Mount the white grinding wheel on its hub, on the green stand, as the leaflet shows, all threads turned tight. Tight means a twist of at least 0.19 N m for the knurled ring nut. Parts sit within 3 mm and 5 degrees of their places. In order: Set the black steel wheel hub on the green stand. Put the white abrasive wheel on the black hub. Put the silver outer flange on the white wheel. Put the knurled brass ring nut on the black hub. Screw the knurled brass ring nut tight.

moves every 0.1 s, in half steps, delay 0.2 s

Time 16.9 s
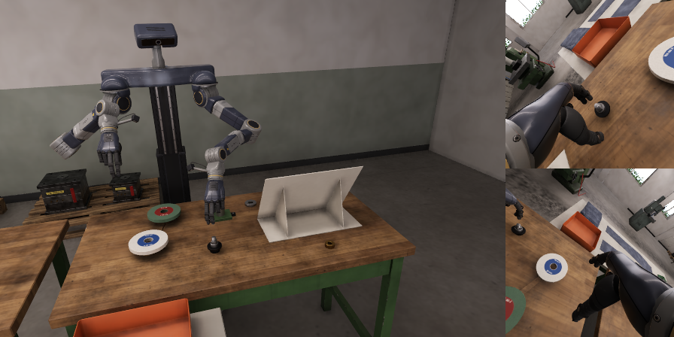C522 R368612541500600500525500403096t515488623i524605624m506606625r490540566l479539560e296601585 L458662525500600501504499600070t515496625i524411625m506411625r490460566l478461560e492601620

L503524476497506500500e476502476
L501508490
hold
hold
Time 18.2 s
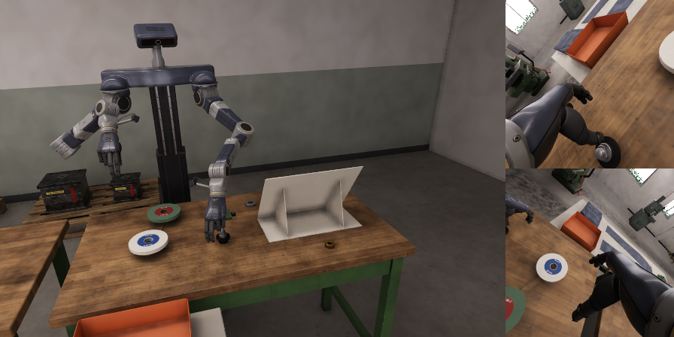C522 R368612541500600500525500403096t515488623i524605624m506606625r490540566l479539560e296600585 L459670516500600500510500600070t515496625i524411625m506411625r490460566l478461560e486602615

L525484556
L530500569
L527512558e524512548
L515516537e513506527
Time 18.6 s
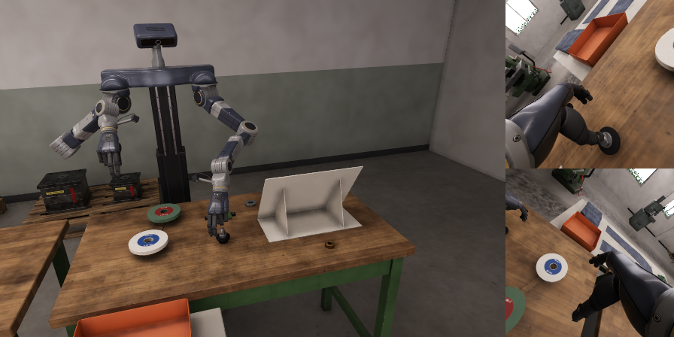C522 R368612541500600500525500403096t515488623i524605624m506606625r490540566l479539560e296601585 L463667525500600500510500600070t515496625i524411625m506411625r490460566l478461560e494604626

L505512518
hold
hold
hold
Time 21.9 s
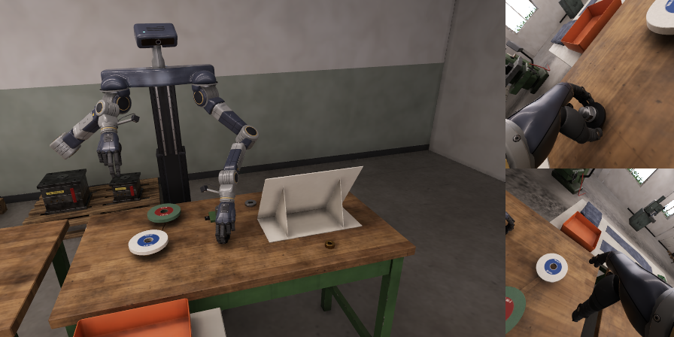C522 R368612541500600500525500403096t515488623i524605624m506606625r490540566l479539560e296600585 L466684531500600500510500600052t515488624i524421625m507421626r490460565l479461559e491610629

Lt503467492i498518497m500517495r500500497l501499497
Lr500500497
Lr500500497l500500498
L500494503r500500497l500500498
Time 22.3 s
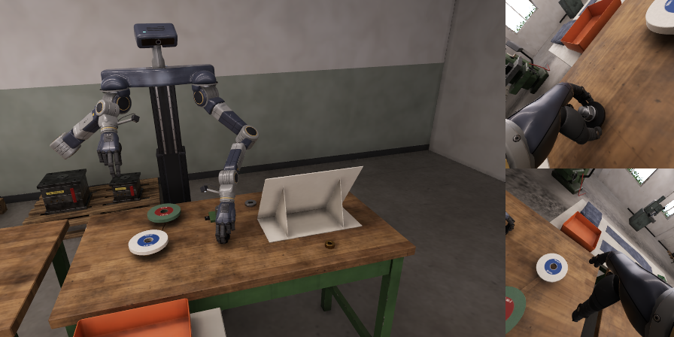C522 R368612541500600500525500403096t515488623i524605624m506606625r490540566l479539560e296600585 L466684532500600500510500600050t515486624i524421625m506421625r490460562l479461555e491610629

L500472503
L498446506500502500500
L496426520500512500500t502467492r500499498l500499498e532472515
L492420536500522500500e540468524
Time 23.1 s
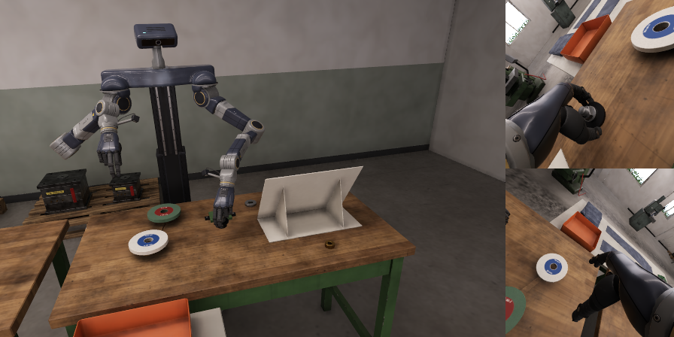C522 R368611541500600500525500403096t515488623i524605624m506606625r490540566l479539560e296600585 L465668540501600500527500596050t515486624i524421625m506421625r490459557l479459551e500603638

L489494555502536501500i498517497r500498499e513494530
L491496556500536500500e511496530
L490496557499536502500e508498531
L490496557500536503500e506500529
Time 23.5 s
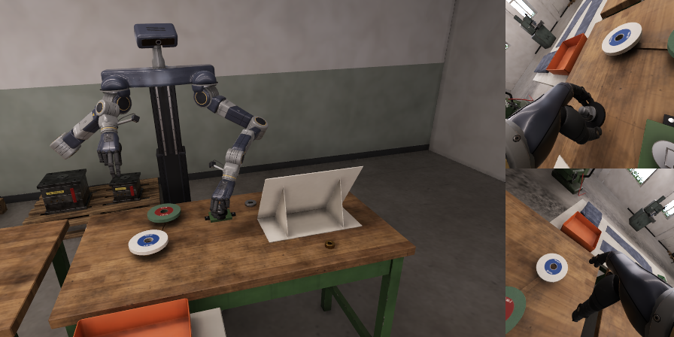C522 R368612541500600500525500403096t515488623i524605624m506606625r490540566l479539560e296601585 L463666550501600500549500587050t515486624i524421625m506421625r490458556l478459551e503602644

L488496556502534501500e505500525
L488496556500534500500e504500522
L491496556500536500500e503500521
L491496556501536498500e503498518
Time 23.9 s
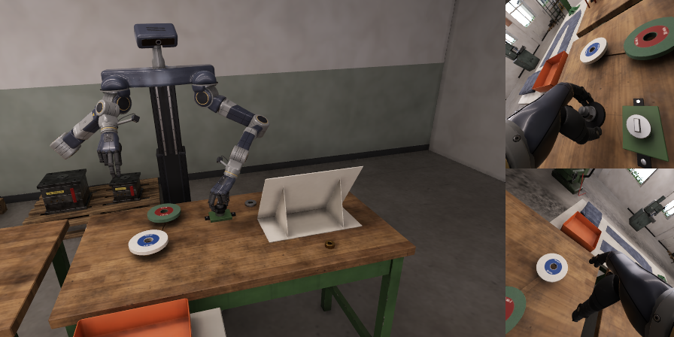C522 R368612541500600500525500403096t515488623i524605624m506606625r490540566l479539560e296601585 L461666564500600499573500569050t515486624i524421625m506421625r490457556l478459551e505602653

L489496555503534500500e502496515
L491496553502532501500e504496514
L492496543500526500500e504496511
L494498532500518500500e502498507
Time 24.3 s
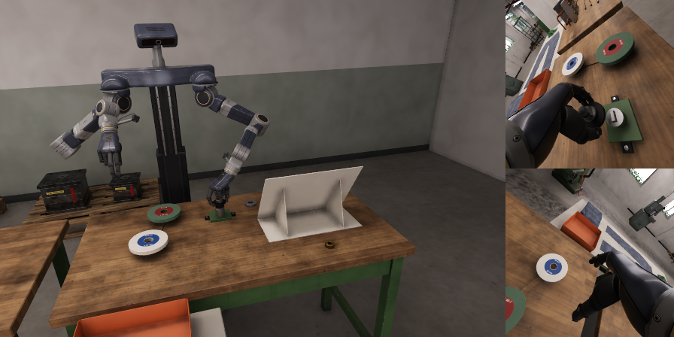C522 R368612541500600500525500403096t515488623i524605624m506606625r490540566l479539560e296601585 L459666575500600500588500547050t515486624i524421625m506421625r490457556l478459551e506602658

L497498516500510500500e501498498
hold
L499496502
L499496502502500501500
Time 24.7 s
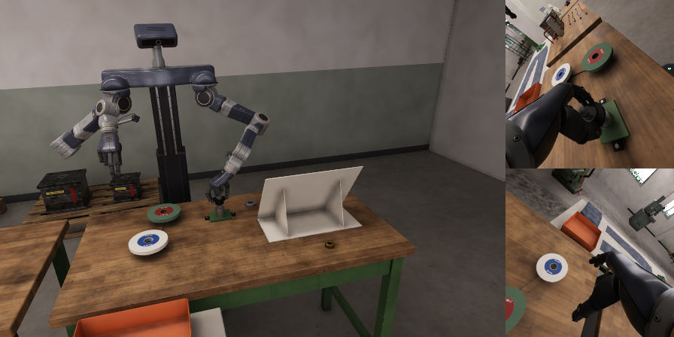C522 R368612541500600500525500403096t515488623i524605624m506606625r490540566l479539560e296601585 L458666580500600499593500536050t515486624i524421625m506421625r490457556l478459551e506602659

hold
hold
hold
L497500503
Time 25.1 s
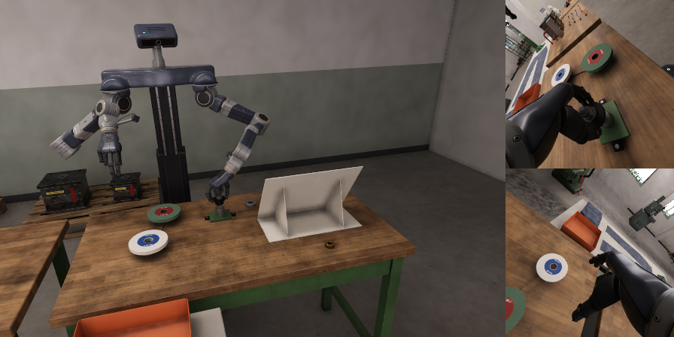C522 R368612541500600500525500403096t515488623i524605624m506606625r490540566l479539560e296601585 L458666580500600500593500536050t515486624i524421625m506421625r490457556l478459551e506602659

L499506502500500497500
L499508502
L497506500500502500500
L497506500
L499506502
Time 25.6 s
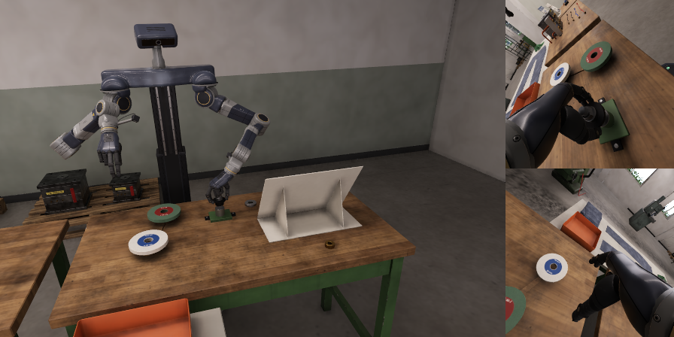C522 R368612541500600500525500403096t515488623i524605624m506606625r490540566l479539560e296601585 L458668580501600500593499536050t515486624i524421625m506421625r490457556l478459551e505603659

L499506504
L499506504
L499506502
L499506502
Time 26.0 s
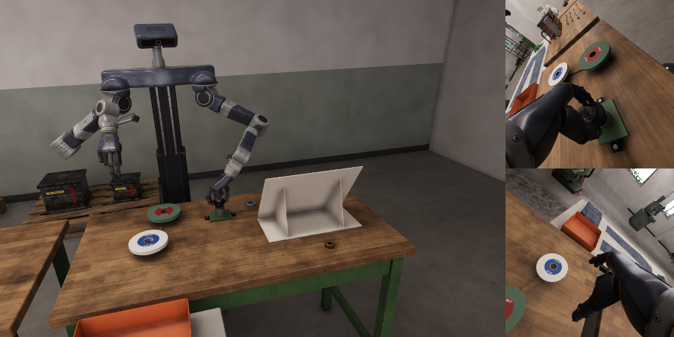C522 R368612541500600500525500403096t515488623i524605624m506606625r490540566l479539560e296601585 L458670580500600500594500535050t515486624i524421625m506421625r490457556l478459551e505604659

L499504502
L499502502
hold
hold
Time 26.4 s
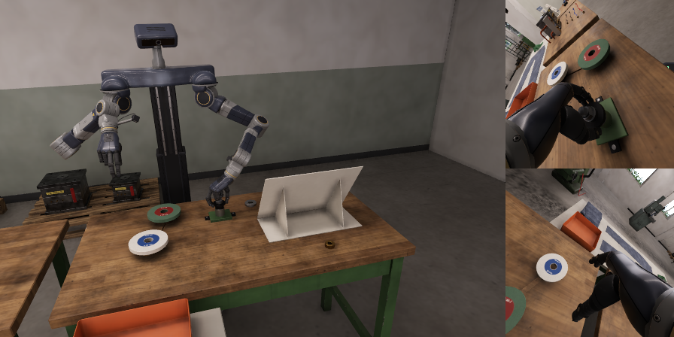C522 R368612541500600500525500403096t515488623i524605624m506606625r490540566l479539560e296601585 L458672580500600500594500535050t515486624i524421625m506421625r490457556l478459551e504604658

L499496502
hold
hold
hold
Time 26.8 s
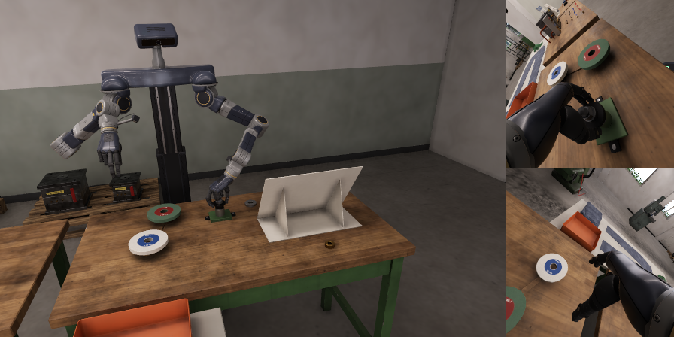C522 R368612541500600500525500403096t515488623i524605624m506606625r490540566l479539560e296601585 L458672580500600500594500535050t515486624i524421625m506421625r490457556l478459551e504604658

hold
R498504499503504500500t500508501i500489501m500492500 L499500502t502483498i499509499m500508499
R500510494504508501500t500512501i500485501m500488500 Lt501500500i500501500m500501500
R500512494504510501500t500512501i500487500m500488500 Lt500501500i500498500m500499500
R501514496506512502500t500512500i500489500m500488500 L500496503t500502500i500497500m500497500
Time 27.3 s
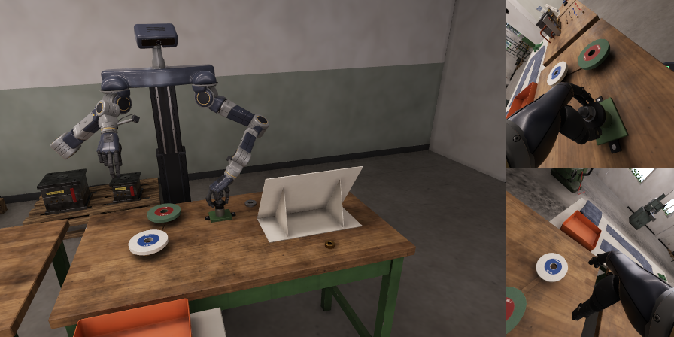C522 R368613541500600502522502403088t515495624i524595626m506599625r490540566l479539560e297601584 L458672580500600500594500535051t515487625i524421625m506421626r490457556l478459551e504604658

R502516494507514501500t500513500i500488500m500488500 L500472503t500503500i500496500m500496500
R502518491507516501500t500513500i500487500m500488500 L498444499500498500500t500498500i500505500m500501500r500503510l501502509
R501520490510516501500t500512500i500495500m500488500 L495426493500490497500t501487499i499506500m500507499r500503509l501502508
R501520490510516501500t500504500i500496500m500495500 L493422486502482494500t502475496i499512499m500513497r500501505l501501504e522456487
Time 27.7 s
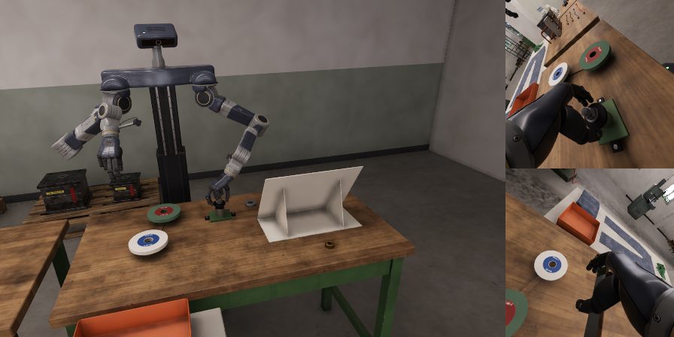C522 R368616539499600507512507401057t515510624i524580625m506584625r490540566l479539560e300601582 L458666580500600500593500536057t515490625i524418625m506418625r490458557l478459552e506602659

R499520492510518501500t500503500m500495500 L493438478504474493500t500496500i500502500m500503500r500500503l500500503
R502520491508518499500t500500499m500499500 L491460471505468491500l500500502
R501520490508516499500t500509499i499495499m500494499r500500498l500500498 L491472468505464491500r500500502l500500502
R501520490508516499500t500502500i500498500m500498500r500500499l500500499 L491474468507462492500r500500501
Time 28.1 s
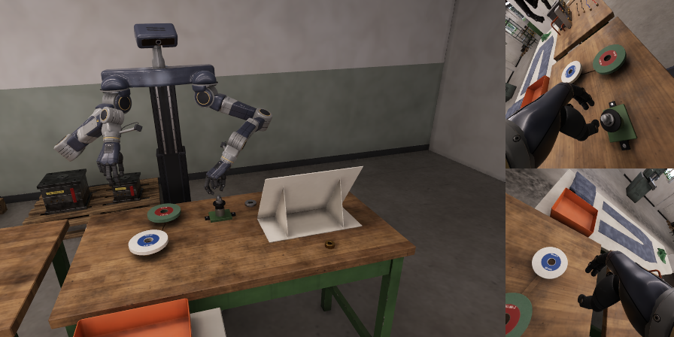C522 R369621537501599515499515401046t515516624i524577625m506577625r490540566l479539560e303602580 L457653575506600503585494552038t515478624i524425625m506425625r490460565l479461559e509594655

R502520491508518499500t500508500i500496500m500495499r500500498l500500498 L489476470507464492500
R501518493508518499500t500497500i500502500m500502500r500500501l500500501 L491474468507464492500
R499518492508516499500t500497500 L491474468507464492500e500472452
R501520490508516499500i500503500 L492474469508464494500e497470449
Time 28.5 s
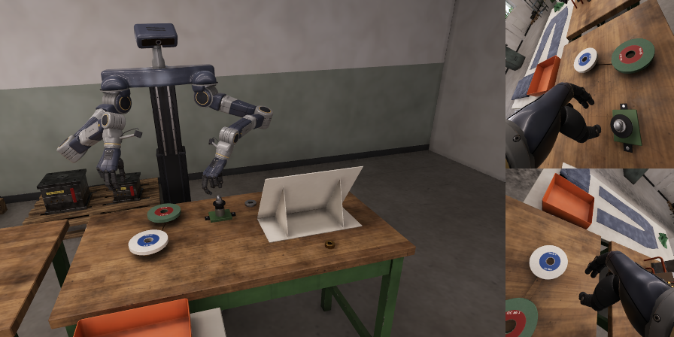C522 R369626535503598522486522403037t515522624i524573625m506573625r490540565l479539558e307603579 L455647568510599510567486573043t515482624i524424625m506423625r490460566l479461560e510590646

R501520490510518498500 L491474468508464494500
R499520492508518497500 L491476468508464494500
R499520492508516497500e510502495 L492478469510464495500
R499520492508516497500e510500495 L491478471510464495500
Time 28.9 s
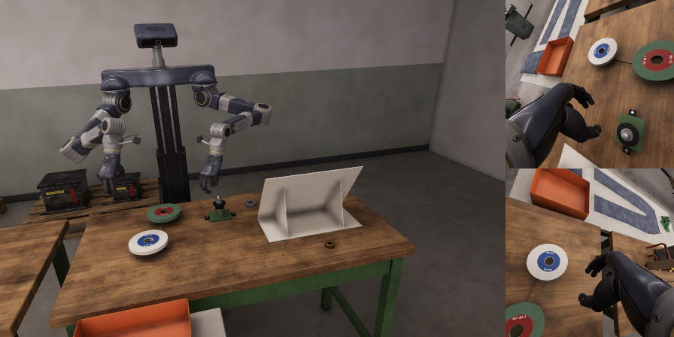C522 R370630532508596528474529408044t515517624i524576625m506576625r490540566l479539560e310604578 L453642561510598519544478587043t515482624i524424625m506423625r490460566l479461560e508584635

R499520492508516497500e512502495 L488480471508464497500
R501520493508516497500 L488484471508464497500
R502520491508518497500 L488490474510464498500
R502520491508518497500 L488490474510464498500
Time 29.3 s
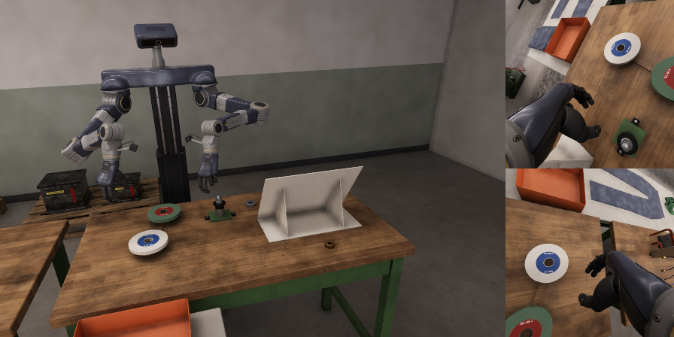C522 R370635530514593533464536414044t515517624i524576625m506576625r490540566l479539560e311605578 L451638554506596529518471594043t515482624i524424625m506423625r490460566l479461560e504580624

R499520492507516495500 L487494475511464499500e471484454
R499520492507516495500 L486498477510464501500
R499520492507518495500 L484500478510464501500
R501520493507518495500 L484502478510464501500
